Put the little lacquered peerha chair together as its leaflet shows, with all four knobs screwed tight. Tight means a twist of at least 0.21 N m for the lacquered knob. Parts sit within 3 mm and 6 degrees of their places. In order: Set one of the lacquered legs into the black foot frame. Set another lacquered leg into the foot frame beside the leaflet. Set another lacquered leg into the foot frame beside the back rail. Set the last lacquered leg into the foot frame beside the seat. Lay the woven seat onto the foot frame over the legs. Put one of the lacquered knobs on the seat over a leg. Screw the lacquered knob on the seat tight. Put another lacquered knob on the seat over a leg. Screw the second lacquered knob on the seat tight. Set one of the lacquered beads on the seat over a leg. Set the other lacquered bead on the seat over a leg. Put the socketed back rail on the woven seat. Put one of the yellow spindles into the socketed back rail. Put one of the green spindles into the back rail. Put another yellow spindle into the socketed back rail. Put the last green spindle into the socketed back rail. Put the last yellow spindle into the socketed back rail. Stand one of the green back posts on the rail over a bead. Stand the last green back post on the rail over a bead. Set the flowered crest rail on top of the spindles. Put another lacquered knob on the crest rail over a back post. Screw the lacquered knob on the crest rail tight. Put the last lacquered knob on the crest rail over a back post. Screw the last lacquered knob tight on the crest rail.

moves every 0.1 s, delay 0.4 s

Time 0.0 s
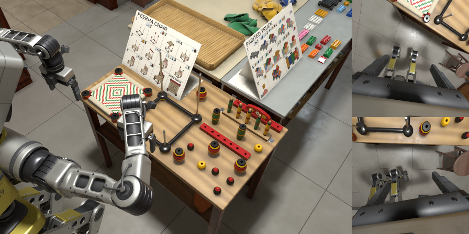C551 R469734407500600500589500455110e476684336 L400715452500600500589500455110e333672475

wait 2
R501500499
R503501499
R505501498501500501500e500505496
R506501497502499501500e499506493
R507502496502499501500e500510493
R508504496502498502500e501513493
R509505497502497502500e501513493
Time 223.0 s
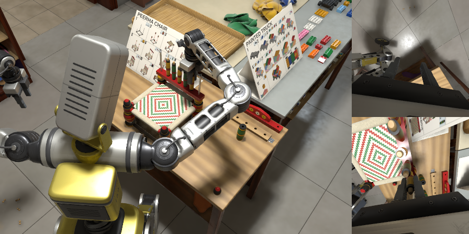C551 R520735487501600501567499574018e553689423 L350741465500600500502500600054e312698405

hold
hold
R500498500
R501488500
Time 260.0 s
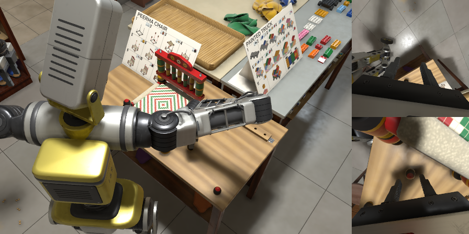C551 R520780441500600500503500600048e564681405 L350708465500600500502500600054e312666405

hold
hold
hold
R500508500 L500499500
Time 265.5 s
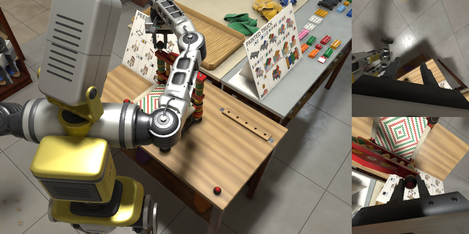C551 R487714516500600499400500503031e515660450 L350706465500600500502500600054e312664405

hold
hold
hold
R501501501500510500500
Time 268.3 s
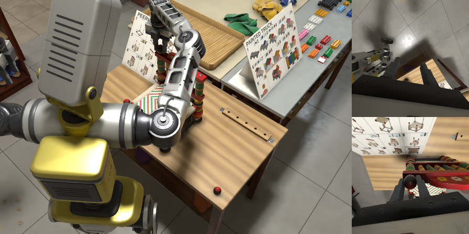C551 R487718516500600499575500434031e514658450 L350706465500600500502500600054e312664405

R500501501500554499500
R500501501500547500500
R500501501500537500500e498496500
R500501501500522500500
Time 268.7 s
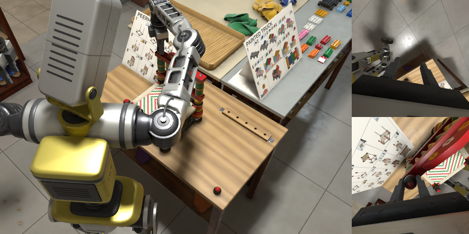C551 R487718516500600499504499400031e513656450 L350706465500600500502500600054e312664405

hold
hold
hold
R500501501500490500510
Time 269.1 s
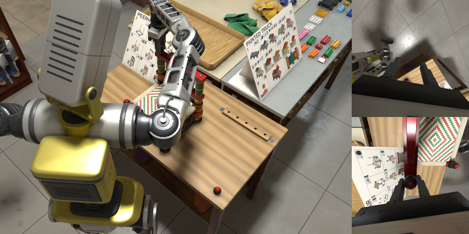C551 R487718516500600499445499417031e512655450 L350706465500600500502500600054e312664405

R500501501500479500500
R500501501500464500500
R500500500500452500500
R500500499500447500500e501501500
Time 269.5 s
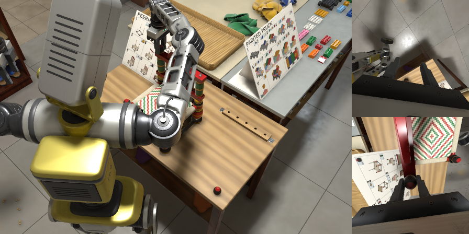C551 R487718516500600499443499418031e512655450 L350706465500600500502500600054e312664405

R500500500500446500500
R500499500500445500500
R501500500500445500500
R500500500500446501500e501502500
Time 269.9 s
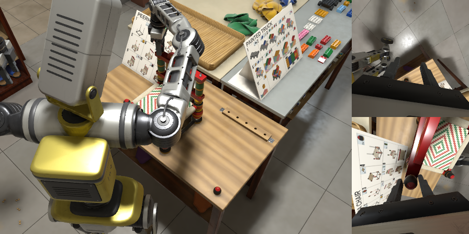C551 R487718517500600499496499400041e513657450 L350706465500600500502500600054e312664405

R500500500500446501500
R499500500500446500500
R500500500500446500500e500502500
R500501500500445500500
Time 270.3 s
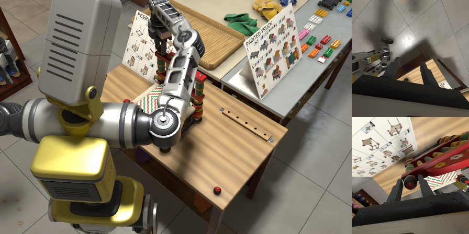C551 R487718517500600499569500428041e514658450 L350706465500600500502500600054e312664405

R500500500500445500500
R500500500500446500500
R500500500500446500500e500500500
R500500500500446500500
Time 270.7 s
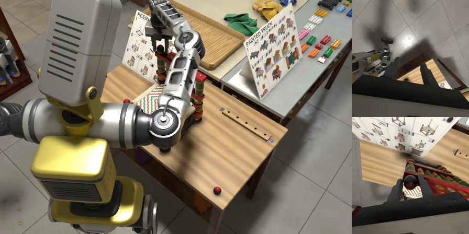C551 R487718517500600499600500498041e514659450 L350706465500600500502500600054e312664405

R500500500500446500500
R500500500500446500500
R500500500500445500500e501501499
R500500500500445500500
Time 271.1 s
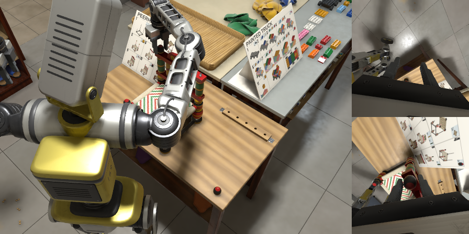C551 R487718517500600499571501570041e514660450 L350706465500600500502500600054e312664405

R500500500500447501500
R500501500500454501500e501501500
R501500500500464500500
R500499500500479500500
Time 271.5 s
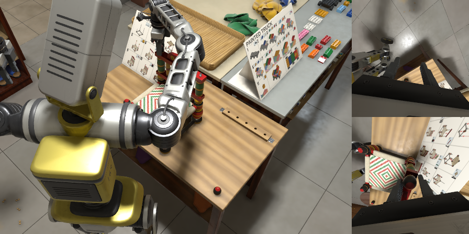C551 R487718517500600499499501600041e514661450 L350706465500600500502500600054e312664405

hold
hold
hold
R500500500501509500460
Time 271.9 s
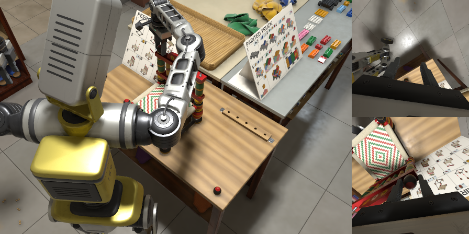C551 R487718516500600499442501581041e515662450 L350706465500600500502500600054e312664405

R500500500500521500500
R500500500500536500500
R500500500500547499500e498495500
R500500500500553499500
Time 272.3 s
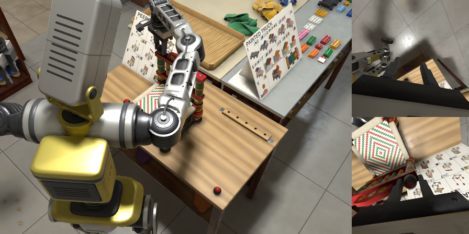C551 R487718517500600499441501581040e515662450 L350706465500600500502500600054e312664405

R500500501500555500500
R500500501500555500500
R500500501500554500500e498497500
R500500501500554500500
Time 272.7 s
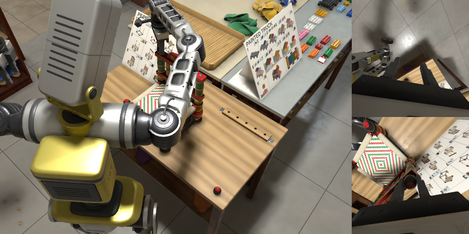C551 R487718516500600499493501600030e515661450 L350706465500600500502500600054e312664405

R500500501500555500500
R500500501500555500500
R500500501500555500500e498495500
R500500501500555500500
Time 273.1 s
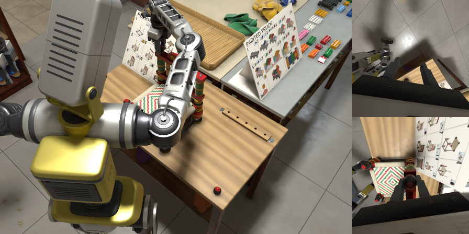C551 R487719516500600499566501575030e514660450 L350706464500600500502500600054e312664405

R500500501500555500500
R501500501500554500500
R501500501500554499500e497496500
R501500501500555499500
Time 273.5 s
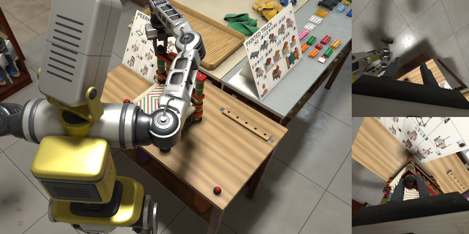C551 R487719516500600499600500504030e514659450 L350706465500600500502500600054e312664405

R501500501500555499500
R501500501500555499500e498497500
R501500501500555499500
R501500501500555500500e497495501
